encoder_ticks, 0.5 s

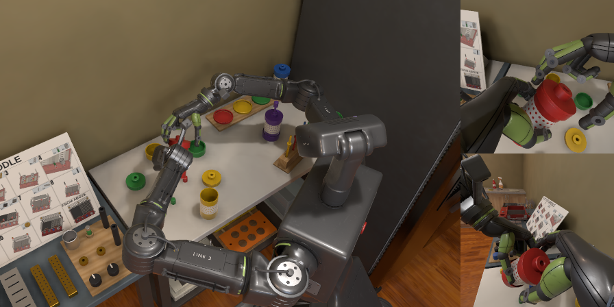R joints 72 51 -63 94 115 -50 1, 521 -111 1094, -18 60 -78, 78 57 26, 82, tips 14 -2 125, 24 95 125, 6 95 126, -10 41 65, -22 39 59. L joints 99 22 -98 99 67 -53 107, 518 -74 1046, -10 -58 -81, -98 -9 18, 51, tips 14 -12 124, 23 -77 125, 5 -78 126, -10 -43 56, -22 -42 51. Torso joints 443. Base. Camera -28 694 2148, 28 -60 -75, -88 -48 5
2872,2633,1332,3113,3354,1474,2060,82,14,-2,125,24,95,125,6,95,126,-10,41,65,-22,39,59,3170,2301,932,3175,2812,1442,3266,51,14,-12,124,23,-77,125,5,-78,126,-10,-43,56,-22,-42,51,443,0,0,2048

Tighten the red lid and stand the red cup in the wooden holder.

2826,2404,1511,2721,3560,1032,1261,82,15,-2,125,24,94,125,6,95,126,-10,40,66,-22,39,59,3081,2276,1046,2935,3232,1398,2719,35,22,-73,96,21,-45,115,5,-47,113,-10,-43,56,-21,-41,52,442,0,0,2048
